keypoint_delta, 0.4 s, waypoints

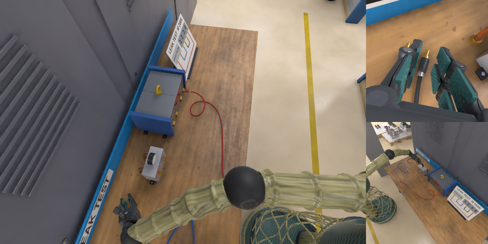R -327 1003 78, -38 71 60, 85 0 53, 26. Base. Camera 1066, -5 89 45, 100 6 0

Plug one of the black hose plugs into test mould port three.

R490534505508499510512499504 B500500500
